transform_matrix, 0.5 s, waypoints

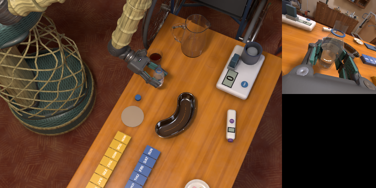R 576 -490 854, 60 -72 -35, -75 -66 8, 48. Camera 325 -1213 2389, 9 40 -91, 95 -30 -4
matrix: 0.287 -0.747 0.600 0.576 -0.215 -0.660 -0.720 -0.490 0.934 0.078 -0.350 0.854; gripper: 0.048

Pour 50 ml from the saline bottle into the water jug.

matrix: 0.576 -0.681 0.452 0.645 -0.033 -0.572 -0.819 -0.469 0.817 0.457 -0.352 0.924; gripper: 0.039
